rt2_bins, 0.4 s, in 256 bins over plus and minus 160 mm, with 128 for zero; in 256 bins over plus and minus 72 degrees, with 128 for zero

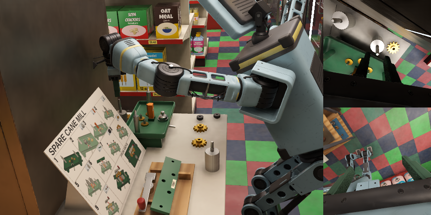R 293 -318 299, 0 0 -100, 0 -100 0, 110. L 642 306 165, 0 0 -100, 50 -87 0, 31. Base. Camera -130 1450 741, 40 -80 -44, -91 -42 -7

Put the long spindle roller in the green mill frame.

0 128 128 128 128 128 128 0 128 126 108 128 128 123 183 128 128 128
